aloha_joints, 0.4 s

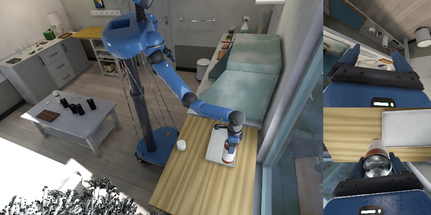R joints 58 52 57 0 -109 -38, 415 -737 1119, 0 0 -100, 34 94 0, 67. L joints 76 1 120 35 -108 -61, 290 545 1048, 56 -1 -83, 0 100 -1, 94. Torso joints 801. Base. Camera 63 -1311 1993, 1 75 -66, 99 -11 -12
[1.326, 0.021, 2.088, 0.617, -1.883, -1.063, 1.00, 1.006, 0.913, 0.987, 0.001, -1.898, -0.655, 0.72, 0.801, 0.000, 0.000, 0.000]

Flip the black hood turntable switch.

[1.326, 0.030, 2.067, 0.615, -1.877, -1.067, 1.00, 1.001, 0.902, 1.022, -0.001, -1.920, -0.650, 0.61, 0.802, -0.001, -0.004, -0.001]
